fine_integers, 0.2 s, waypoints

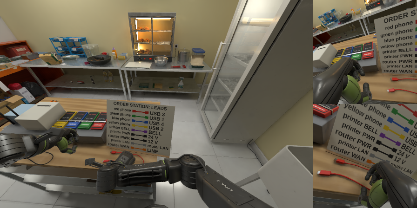R 324 198 28, 4 18 -98, 96 -28 -1, 9, tips 17 30 106, 17 65 108, 6 43 74, -10 40 66, -21 39 60. L 327 374 197, 10 -23 -97, -91 -42 0, 10, tips 18 -30 106, 18 -65 107, 6 -44 74, -10 -40 66, -21 -39 59. Base. Head 4 39. Camera 107 10 630, 78 5 -63, 7 -100 0
32391,19783,2798,-24092,-18128,-2048,935,1740,2960,10627,1748,6456,10801,633,4335,7431,-959,4028,6600,-2120,3910,5987,32686,37401,19739,25141,-16126,3150,961,1757,-2964,10602,1771,-6491,10745,632,-4359,7449,-982,-4040,6609,-2099,-3920,5939,0,0,0,670,6798

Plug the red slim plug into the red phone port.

32924,19318,1298,-24057,-18122,-2126,867,1755,2945,10699,1716,6446,10799,634,4317,7424,-963,4037,6667,-2136,3887,5937,32694,37418,19745,25111,-16023,3144,1012,1761,-2955,10603,1729,-6464,10763,631,-4363,7464,-989,-4062,6609,-2154,-3915,5906,12,36,-9,670,6798
